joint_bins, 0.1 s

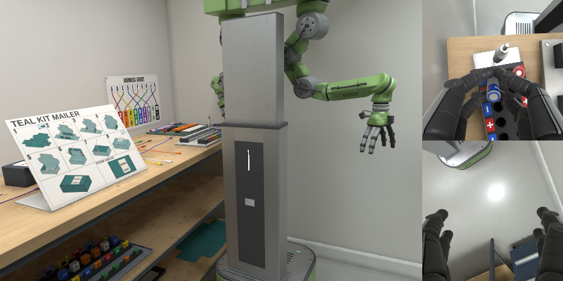R joints 98 -45 66 77 138 122 67, 40 -479 37, 0 0 -100, 89 -46 0, 126, tips 18 -74 147, 18 74 147, -18 74 147, -18 -74 147. L joints 44 -15 74 34 71 -143 15, 376 392 69, -5 -39 -92, -100 1 5, 0, tips 18 8 146, 18 -5 146, -18 -6 146, -18 6 146. Torso joints 816. Base. Camera -1335 -569 370, 82 54 -22, 54 -84 -5

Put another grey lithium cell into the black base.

128 128 128 128 128 128 128 255 128 128 128 128 128 128 128 128 128 128 128 128 128 126 130 128 129 128 129 0 128 128 128 128 128 128 128 128 128 128 128 128 128 128 128 128
